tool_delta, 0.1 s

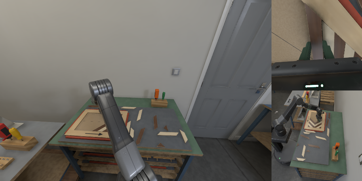R -294 663 693, -3 100 3, 75 0 66, 30. Base. Camera 1517, 0 47 88, 100 0 0

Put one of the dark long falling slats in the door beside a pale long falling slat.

R496502503500500500470 B500500500
